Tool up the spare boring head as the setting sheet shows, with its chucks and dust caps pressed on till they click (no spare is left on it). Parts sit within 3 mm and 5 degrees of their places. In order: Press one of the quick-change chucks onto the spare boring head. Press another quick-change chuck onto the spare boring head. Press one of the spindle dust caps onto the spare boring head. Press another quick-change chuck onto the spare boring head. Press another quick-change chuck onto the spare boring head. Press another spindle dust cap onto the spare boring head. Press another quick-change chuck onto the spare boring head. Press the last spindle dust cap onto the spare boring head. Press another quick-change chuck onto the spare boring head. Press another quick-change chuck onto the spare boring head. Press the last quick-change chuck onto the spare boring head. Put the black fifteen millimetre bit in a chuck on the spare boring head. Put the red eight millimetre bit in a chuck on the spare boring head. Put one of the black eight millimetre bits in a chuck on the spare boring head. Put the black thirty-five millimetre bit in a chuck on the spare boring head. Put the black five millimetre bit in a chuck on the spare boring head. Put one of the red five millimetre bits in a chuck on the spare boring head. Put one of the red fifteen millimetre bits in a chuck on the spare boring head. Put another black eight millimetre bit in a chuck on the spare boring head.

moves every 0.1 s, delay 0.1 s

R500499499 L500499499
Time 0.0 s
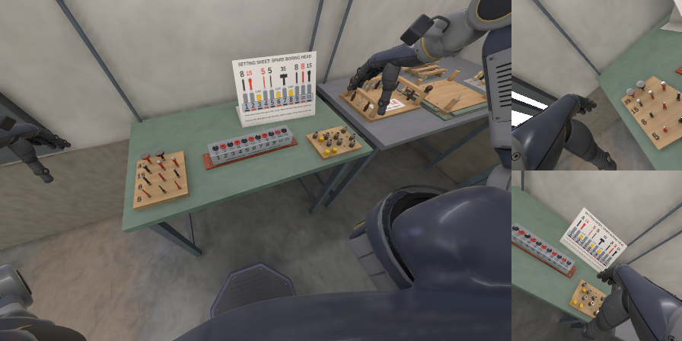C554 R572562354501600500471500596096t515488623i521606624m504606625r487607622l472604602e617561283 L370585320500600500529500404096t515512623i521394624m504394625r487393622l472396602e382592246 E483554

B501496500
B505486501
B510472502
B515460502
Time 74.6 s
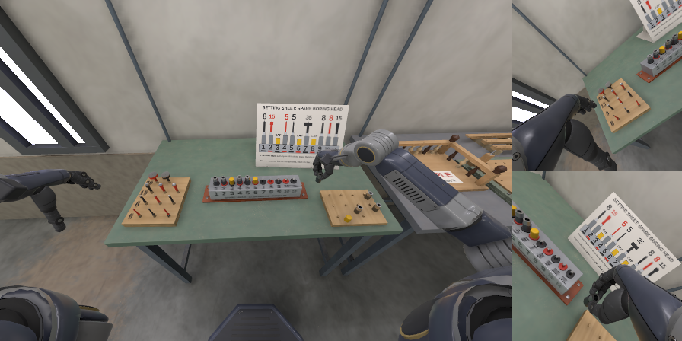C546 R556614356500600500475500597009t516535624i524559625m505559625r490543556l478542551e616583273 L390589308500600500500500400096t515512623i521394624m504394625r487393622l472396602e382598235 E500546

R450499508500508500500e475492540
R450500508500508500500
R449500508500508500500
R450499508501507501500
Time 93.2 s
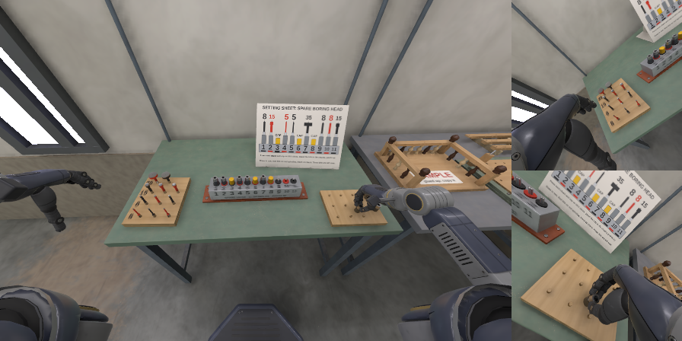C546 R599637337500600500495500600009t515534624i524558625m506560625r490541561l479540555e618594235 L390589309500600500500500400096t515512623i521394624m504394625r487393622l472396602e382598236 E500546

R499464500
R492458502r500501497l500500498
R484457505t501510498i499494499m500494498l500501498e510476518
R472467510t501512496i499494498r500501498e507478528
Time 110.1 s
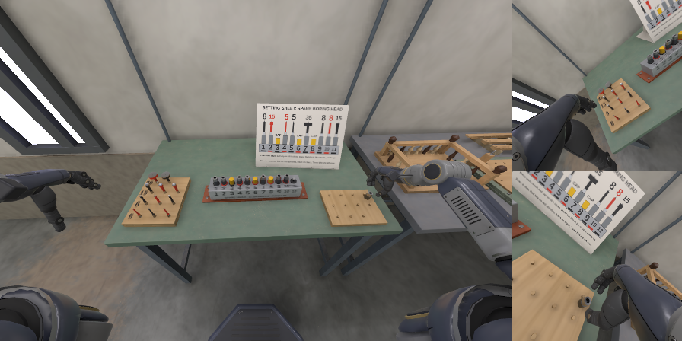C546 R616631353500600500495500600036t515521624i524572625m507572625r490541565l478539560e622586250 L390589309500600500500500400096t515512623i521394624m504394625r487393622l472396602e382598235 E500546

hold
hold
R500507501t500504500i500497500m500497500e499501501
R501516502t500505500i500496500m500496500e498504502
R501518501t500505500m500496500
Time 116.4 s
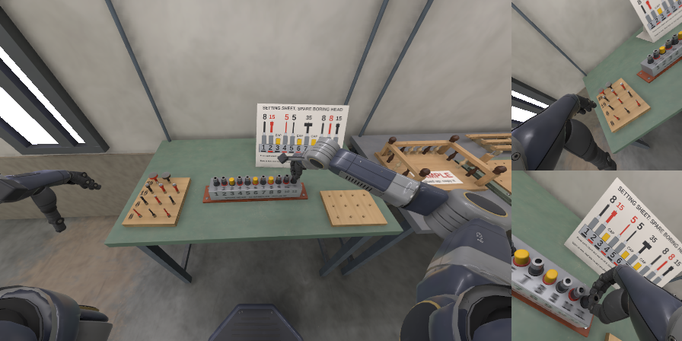C546 R540626366500600500495500600009t515535624i523559625m507559625r490543556l478542551e605578291 L390590308500600500500500400096t515512623i521394624m504394625r487393622l472396602e382598235 E500546

R501510498
hold
hold
hold
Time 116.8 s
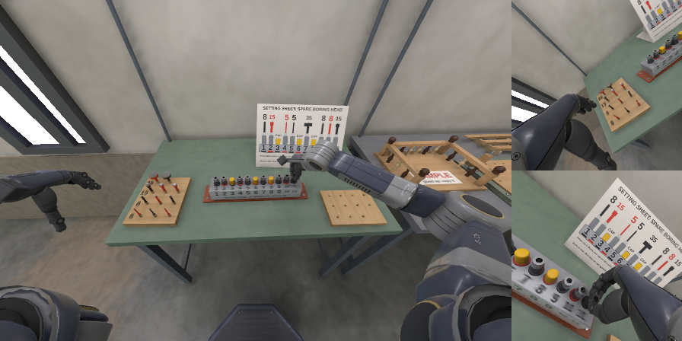C546 R540627367500600502495498600009t515534624i523558625m506558624r490543556l478542551e605579292 L390590309500600500500500400096t515512623i521394624m504394625r487393622l472396602e383599236 E500546

hold
Lr500502500
Li501500500m501500500r500520501l501508504
Li502500500r501551487l503537506
Li502500500m502500500r502561457l507561486
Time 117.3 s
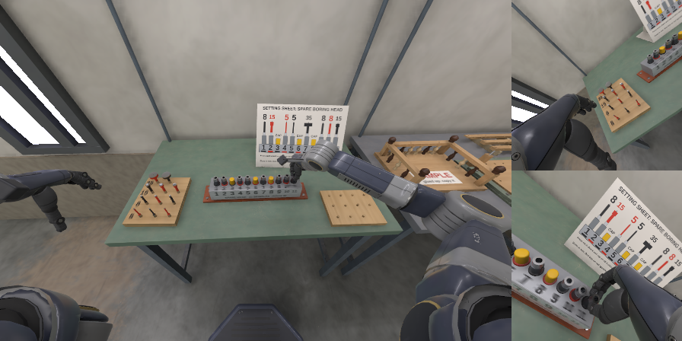C546 R539627367500600502495498600009t515533625i523558624m506558623r490543556l478542551e605579292 L390590309500600500500500400096t515512623i521394624m504394625r487400622l472398603e383599236 E500546

Ri500496499m499495499 Lr502540448l506552460
Lr502514464l504525456
hold
Lr500500498
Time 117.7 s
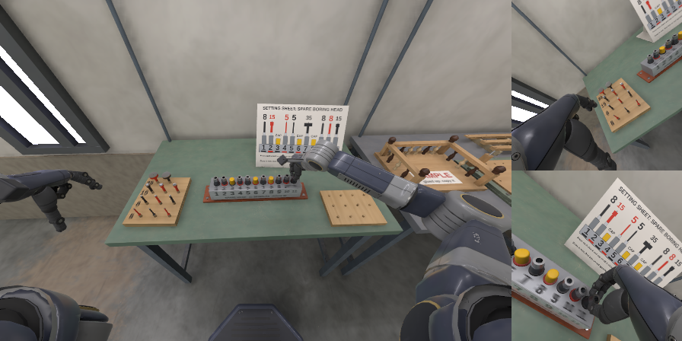C546 R539627367500600502495498600009t514533624i524557625m506558623r490543556l478542551e605579292 L390590309500600500500500400096t515512623i523394624m506394625r490460572l479462571e383598236 E500546

Rt500511497i499498499m500497500 L501500501500501500500t500496501i500507501m500504500r500499496l500499495
R502504499t500504499i500499500m500499500 L501503507500504500500t500488501i500515501m500512500
R501499499t500499500i500501500m500501500 L501507515500507500500i501514501m500512500
R501493500t500498500i500502500m500502500 L501512525500510500500t500487500i501511500m500512500
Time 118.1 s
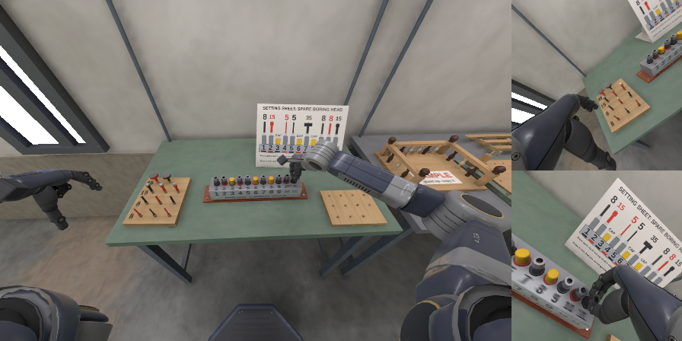C546 R539626367500600501495499600009t514533624i524558625m506558624r490543556l478542551e604579292 L390591310500600500497500400091t515507624i523403626m506399625r490460567l479461560e383599237 E500546

R501485500t500497500i500503500m500503500e501490503 L500516532501514500500t500488500i500511500m500512500
R501474499t500497500i500504500m500504500e501484504 L499518535501516501500t500487500i500511500m500512500
R501464498t500490499i500511500m500511501r500500503l500499504e501481504 L499519538501517501500t500487500i500511500m500512500
R502456497i500510500r500499504l500499503e501477504 L500520540501518500500t500489500i500511500m500512500
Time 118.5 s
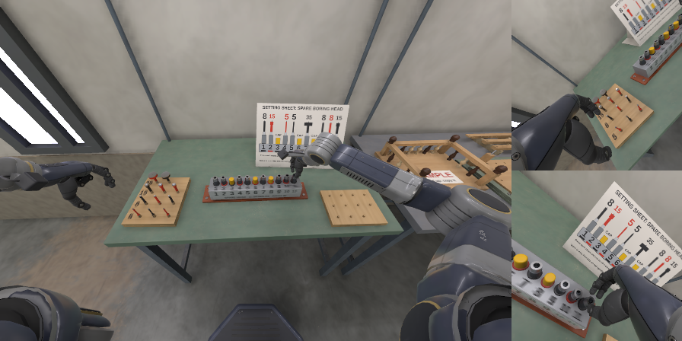C546 R539620366500600500495500600016t514530625i524561625m506561624r490543556l478542551e605575292 L389597323500600500477500403059t515491624i524419626m506415625r490460566l478461559e383599244 E500546

R505453495t501494500i500508501r500498507l501498506e502477502 L500521540501518500500t500490500i500506500m500511500
R516460486m501503501r500499504l500499503e511480491 L499521540501518500500t500498500i500504500m500505500
R528471476500501500500r500500503l500500503 L499521540501518501500t500498500m500503500
R537482470r500500502l500500502 L501523538501518501500i500503500
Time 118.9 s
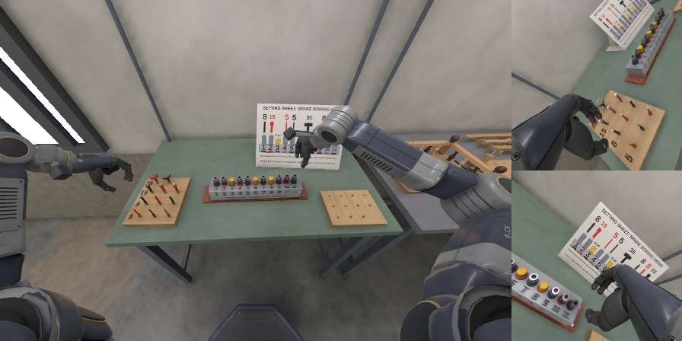C546 R543601363500600500495500600035t515521624i524572626m506571625r490541562l478540556e608565291 L389607342501600500451500413036t515479624i524428626m506429625r490460566l478461559e383596256 E500546

R540490467 L501525534501518501500t501489498i499506498m500506498r500500498l500500499
R541494466499501501500r500500502e525504456 L500528526501514500500t500498500i500501500m500502500r499500500l501500500
R541495467r500500502l501500501 L500528517501508500500i500498500m500499500r500500501
R540495467500501500500 L500523508501504500500r500500501l500500501
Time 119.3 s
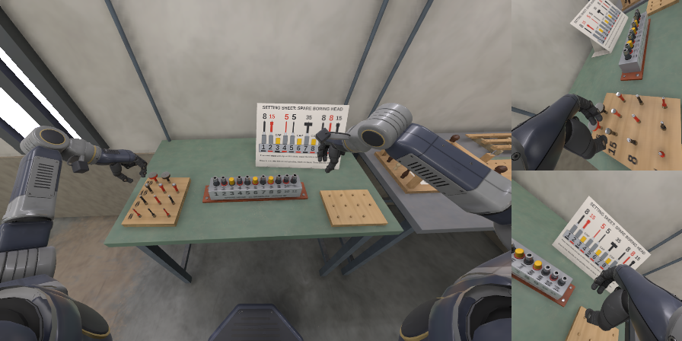C546 R559596349500600500497500600036t515521625i524572626m507572625r490541565l478540558e619566273 L388619357500600500430500428026t516473624i523433625m506433624r490460565l479461559e386592271 E500546

R539494466r500499501 L500516502
R540493466e510507451 L500507500500500501500
R540494467499501500500e507507451
R540494468e502507453 L500499499e498498500
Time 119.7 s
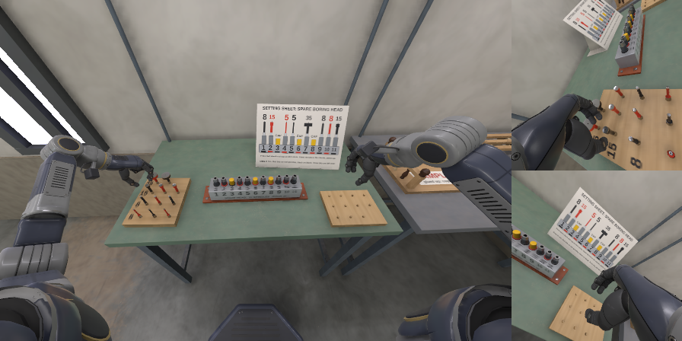C546 R577593335500600501498499600036t515521625i524572626m507572625r490540566l479540559e626570251 L388627360500600500428500431032t515477624i524430625m506430625r490460566l478461560e388594273 E500546

R540494467499501500500e498509454 Le498497499
R540494467500501500500e494510457
R539495468e491517464
R535495471e490526478
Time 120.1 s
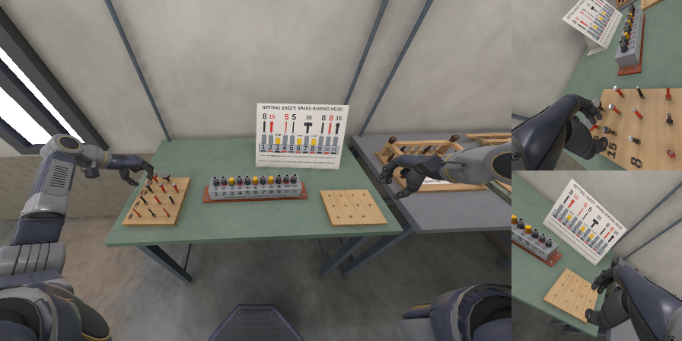C546 R595590320500600500500500600036t515521625i524572626m507572625r490540566l479540559e625574230 L388626360500600500428500431032t515477624i524430625m506430625r490460566l478461560e387593273 E500546

R530496475e490528491
R522497482e492523499
R514498488e495516504
R507499493e498508504
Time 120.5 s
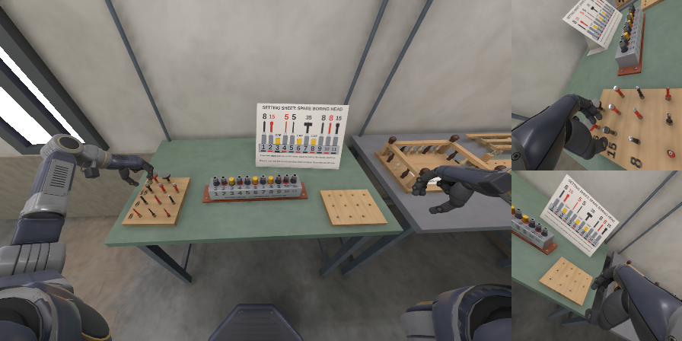C546 R608589310499600501500499600036t515521625i524572626m507572625r490540566l479540559e620585223 L388626360500600500428500431032t515477624i524430625m506430625r490460566l478461560e387593273 E500546

hold
hold
hold
hold
hold
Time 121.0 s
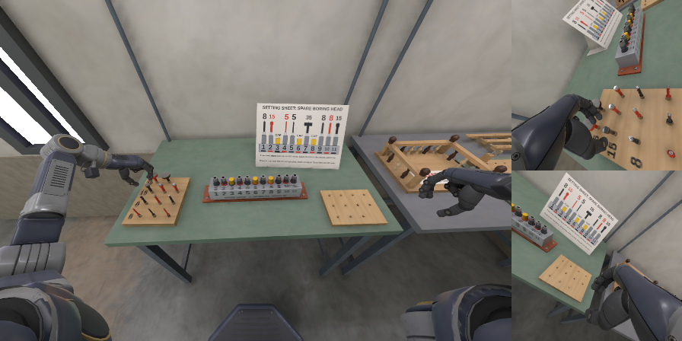C546 R610588308500600500500500600036t515521625i524572626m507572625r490540566l479540559e619587224 L388626360500600500428500431032t515477624i524430625m506430625r490460566l478461560e387593273 E500546

hold
R499500499
hold
R500500499
hold
L500501499t500495500i500504500m500504500
L501511498t500494500
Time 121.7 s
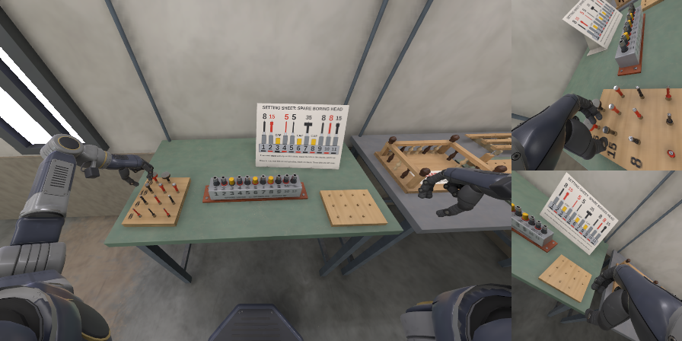C546 R610588308500600500500500600036t515521625i524572626m507572625r490540566l479540559e619588224 L388626360500600500428500431032t515477624i524430625m506430625r490460566l478461560e387593273 E500546

L502522497i500504500m500504500
L501527497t500495500i500504500m500504500
L500526498t500496500i500504500m500504500
L501520499t500496500i500505500m500504500
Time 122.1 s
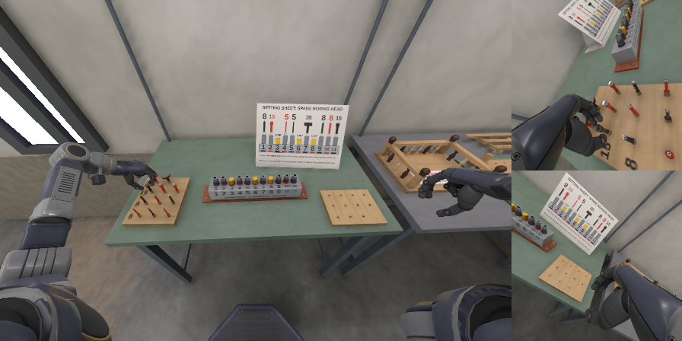C546 R610588308500600500500500600036t515521625i524572626m507572625r490540566l479540559e619588224 L389634359500600500428500431021t515471624i524435625m506435625r490460566l478461560e389597272 E500546

L500514499t500496500i500505500m500504500
L500509499t500496500i500505500m500504500
L500508499t500496500i500505500m500504500
L500508499t500496500i500505500m500504500
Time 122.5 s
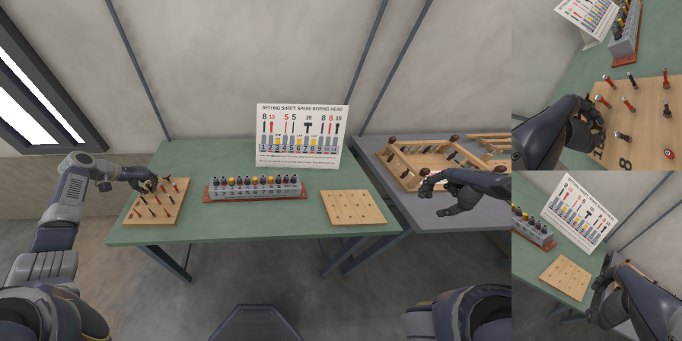C546 R610589308500600500500500600036t515521625i524572626m507572625r490540566l479540559e619588224 L388640360500600501428501431010t515466624i524441625m506440625r490460566l478461560e390600272 E500546

Lt500496500i500505500m500505500
Lt499495500i500505500m500505500
Lt500497499i500501499m500501499
Lt500493497i499502498m500502498r500499498l501500498
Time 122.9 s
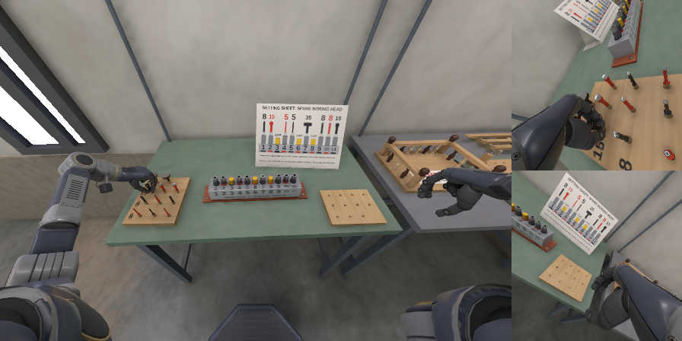C546 R610589309500600500500500600036t515521625i524572626m507572625r490540566l479540559e619588225 L388640360500600503428502431002t516463625i524447626m506444626r490460565l478461560e390600272 E500546

Li499501499r500500497
Lt500493498i499503500m500505498r500500497l501500497
Lr500500497
Lr500499497l500500498
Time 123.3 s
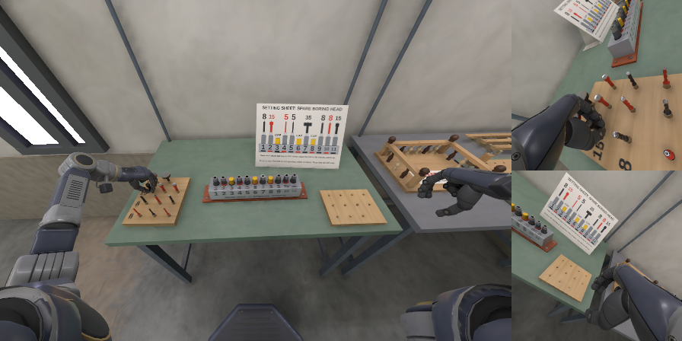C546 R610589309500600500500500600036t515521625i524572626m507572625r490540566l479540559e619588225 L388641360500600503428502431000t516461624i523447625m506443625r490461562l479461557e390600272 E500546

Li500502499l500500498
hold
Li500501499r500499499l501499498
L500502499
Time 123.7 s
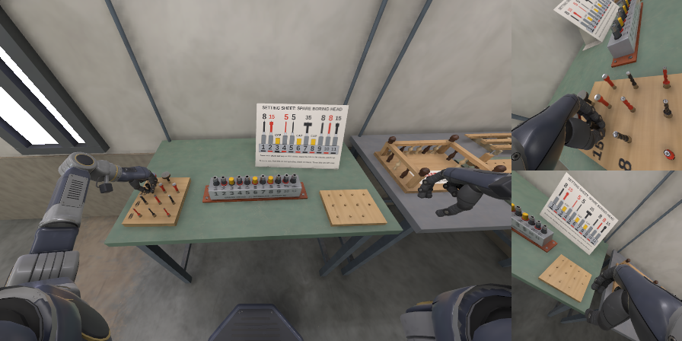C546 R610589309500600500500500600036t515521625i524572626m507572625r490540566l479540559e619588225 L388641360500600502428501431000t516461624i524448625m506444625r490460559l479461555e390600272 E500546

L500495499
L500483499r499498500l500499499
L500467499t499495498i500501500e492485502
L500456498i499500500e490481503
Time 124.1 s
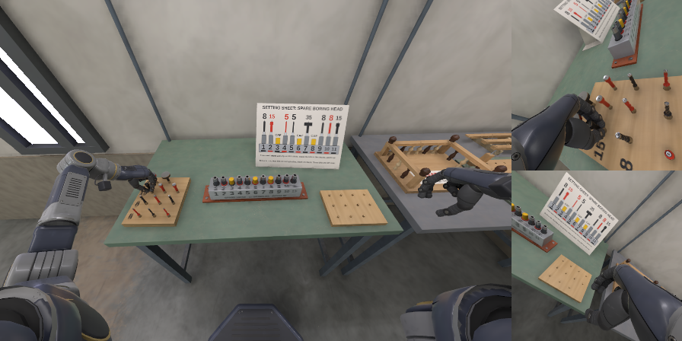C546 R610588308500600500500500600036t515521625i524572626m507572625r490540566l479540559e619587224 L389638359500600500428500431000t516461624i524448625m506444625r490459558l479459553e390599272 E500546

L501450498t499496499r500500501e490478505
L507449499500498499500l500501501
L519453500500495499500i500501500r500500501
L532464500500493500500
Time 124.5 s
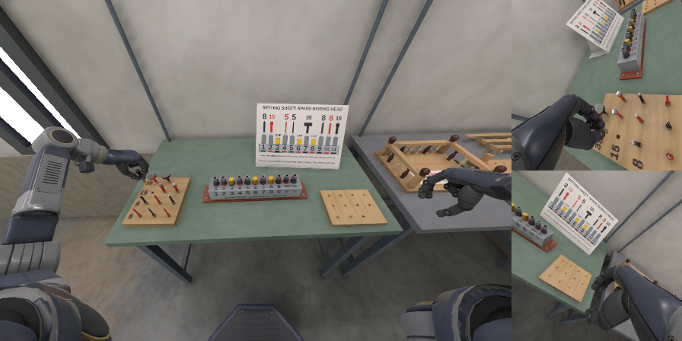C546 R610588308500600500500500600036t515521625i524572626m507572625r490540566l479540559e619588224 L390617359500600500429500430001t516461624i523447625m506444625r490458558l479459553e386591273 E500546

L544480500501491500500
L551491500501490499500t499494498e505511499
L553497500500490499500e507510502
L553499501501490499500t499493498r500500499l500499499e509509506
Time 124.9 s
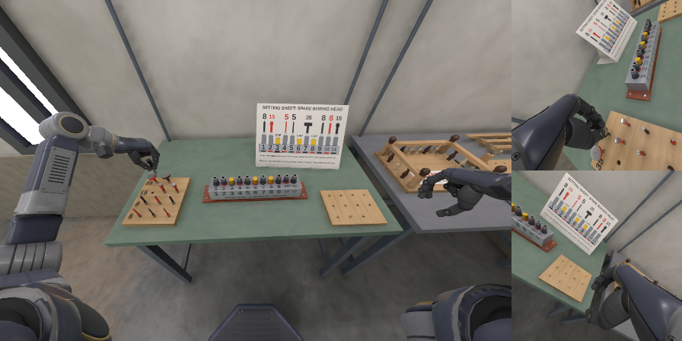C546 R610589308500600500500500600036t515521625i524572626m507572625r490540566l479540559e619588224 L408607360500600501439501421001t516461625i523448625m506444625r490458559l478460554e386592273 E500546

L554500501501491499500m500505498
L554500501501491499500
L554499501501490499500l501500499
L553499500501490500500e514500520
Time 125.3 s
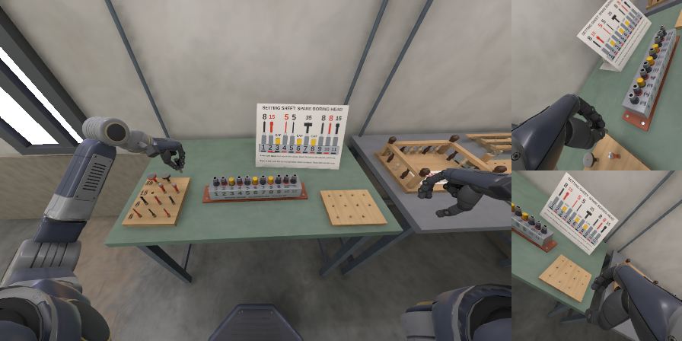C546 R610589308500600500500500600036t515521625i524572626m507572625r490540566l479540559e619588224 L432607361501600502451502413000t516461625i523447625m506444625r490458558l478459553e391596277 E500546

L553500500501490500500e515497523
L553500501501490499500e519496526
L552499501501490499500t499495498r500499499
L553499500501491499500m499504498
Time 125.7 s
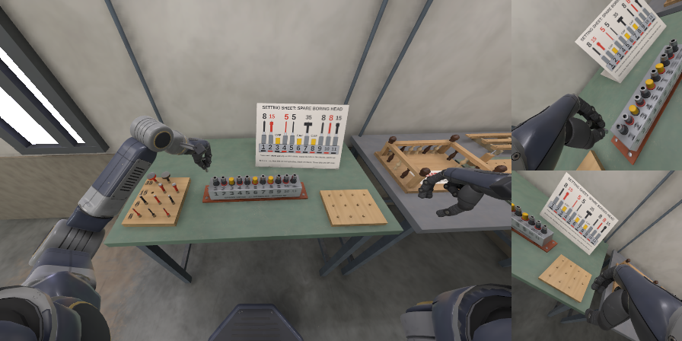C546 R610588308500600500500500600036t515521625i524572626m507572625r490540566l479540559e619587224 L456607361500600503465503406000t516461625i523447625m507443626r490458558l479459552e398595287 E500546

L553499500501491499500m499505498r500500501l500500501
L552499501501490500500e535489529
L552500500500490500500t498496499e539487528
L553499500501490499500e543488526
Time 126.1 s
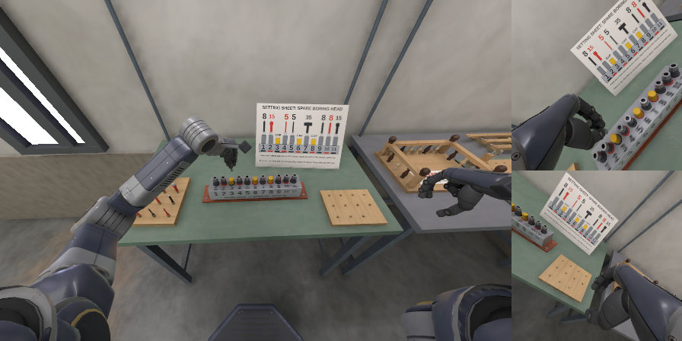C546 R610589308500600500500500600036t515521625i524572626m507572625r490540566l479540559e619588224 L480607362500600505479505402000t516461624i523448625m506444625r490458558l478459553e412592300 E500546

L553499500501490499500r500500501e547488523
L552499501501490499500e550488519
L552499501501491500500e552488514
L552499500501492500500e553486510
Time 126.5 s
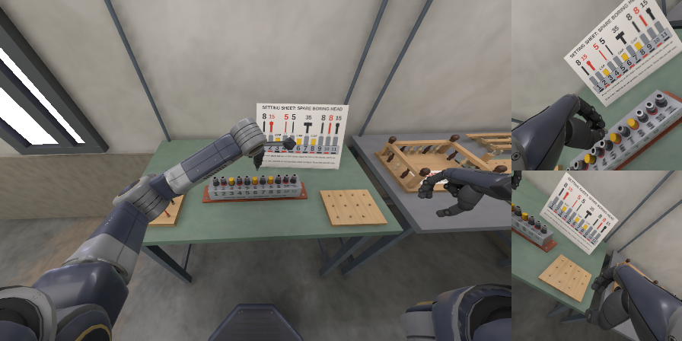C546 R610589308500600500500500600036t515521625i524572626m507572625r490540566l479540559e619588224 L504607363500600505495505400001t515461625i523448625m506444625r490458559l478459553e433587310 E500546

L552499500501494499500t499494498l500500501e552487505
L548500500501496499500t499493498r500500499e548487501
L541501500t499493497m500505497l500500499
L530502500
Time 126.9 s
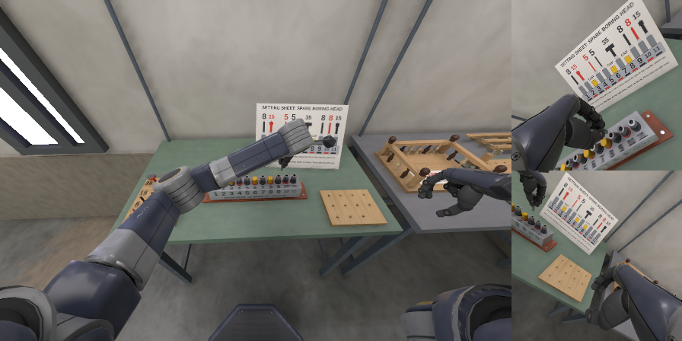C546 R609589308500600500500500600036t515521625i524572626m507572625r490540566l479540559e618588224 L527607363500600506504506400000t515461624i523448625m506444625r490458559l478459554e455581313 E500546

L519503499r500500499
L509503499t499495499m500505498
Lt499496499
L499500499m500504499r500500501l501500501
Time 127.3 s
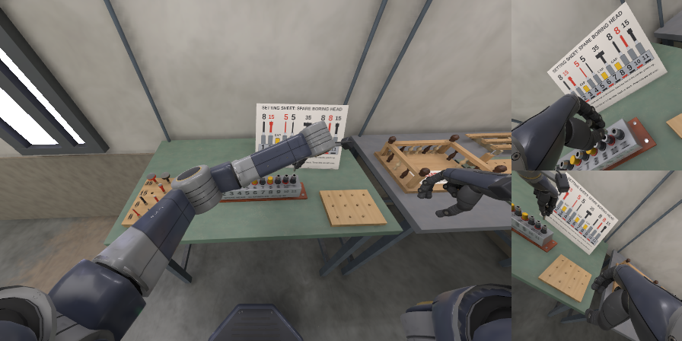C546 R609589308500600500500500600036t515521625i524572626m507572625r490540566l479540559e618588224 L537609363500600506505506400000t515461624i523448625m506444625r490458558l478459553e465579311 E500546

Lm500504498
hold
hold
L499499499
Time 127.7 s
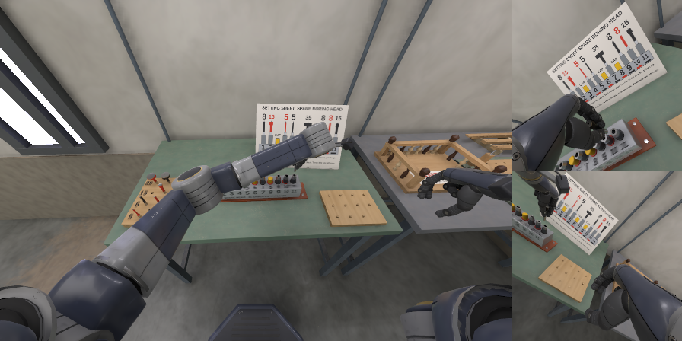C546 R609589308500600500500500600036t515521625i524572626m507572625r490540566l479540559e619588224 L537609363500600506504506400000t515461624i523448625m506444625r490458559l479459553e465579311 E500546

L498499499
hold
hold
hold
L501507501
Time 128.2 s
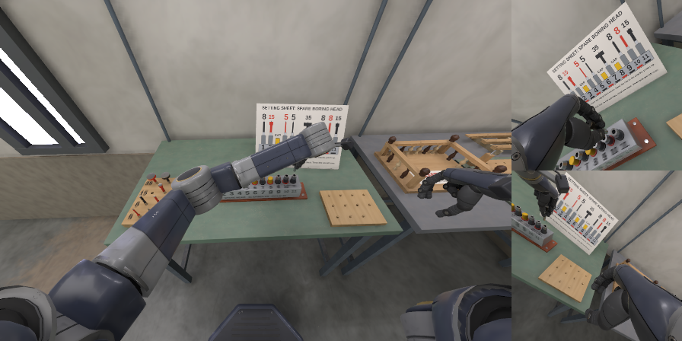C546 R609589308500600500500500600036t515521625i524572626m507572625r490540566l479540559e619588224 L537609364500600506504506400000t515461624i523448625m506444625r490458559l479459554e465579311 E500546

L504515504
L503515503
L500511500
L499507498
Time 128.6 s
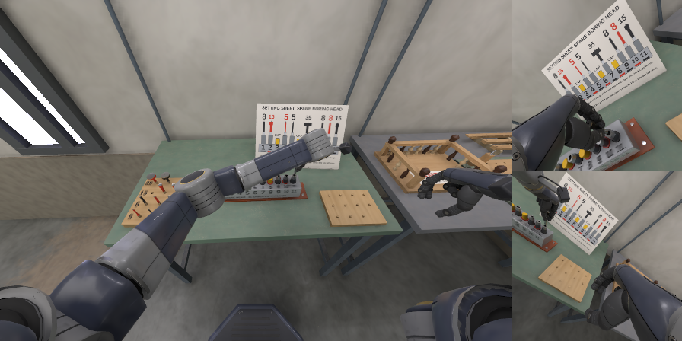C546 R609589308500600500500500600036t515521625i524572626m507572625r490540566l479540559e618588224 L539615365500600506504506400000t515461624i523448625m506444625r490458559l479459554e466581310 E500546

L499504499
L499503499
L498504499
hold
